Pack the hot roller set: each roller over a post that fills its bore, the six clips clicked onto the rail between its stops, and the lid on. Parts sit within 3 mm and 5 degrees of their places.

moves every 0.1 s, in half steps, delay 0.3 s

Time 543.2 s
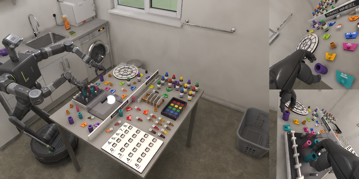C539 R363801623501600501598499518019t515529624i524563626m506563625r490543556l478541551e295754551 L394806693500600500404500474053t515487625i524420625m506419625r490460566l478461559e312747741

Rt500504499i500498499m500498499 L500514496t500492500i500508500m500508500
R498500498t500499500i500501500m500501500 L500526496t500488500i500512500m500512500
R498494496t500499500i500501500 L500532496t500488500i500512500m500512500e506508492
R496472494t500498500i500502500m500502500 L498524498t500498499i500501500m500501500l501500500
R493450484500502500500t500498500i500502500m500503500 Lt501493498i499503499m500502499r500500499l501500499
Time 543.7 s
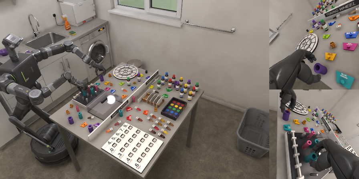C539 R363801623501600501598499518021t514528624i524564626m506564625r490543556l478541551e295755551 L394808693500600500404500474044t515483625i524425625m506424625r490460566l478461559e312748740

R487454447t500494500i500507500m500506500r500499501l500499501 Lt501488496i499504498m500503498r500500497l501500497
R479474411500502500500t501490500i500512499m500511500r500499502l500499504 Lt501485496i499508498m500507498
R474494387500504500500t501488500i499515499m500513500r500498506l500499503 Lt501487497m500507498r500500497
R472506383500504500500i500510499r500499504l501499506 L498492496i499508498m500508498r500500497l501500498
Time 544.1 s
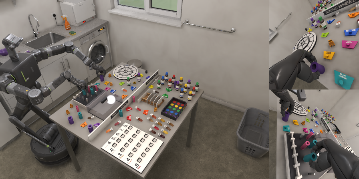C539 R363795620501600501598499517026t514526624i524568626m506566625r490543556l478541551e293751547 L394813692500600500404500474030t515475624i523431625m506430625r490460565l479461559e313748739

R472514385500504500500i500504500r500499507 L498472496l501500498
R474516389500504502500i500499500l501499504 L498448492t501487497r500500497l500500498
R474518389500504502500r500499503l500500502 L497428474t501486497i499507499l500500498
R474520385r500500502l500500501 L495420452r500499497l500500498
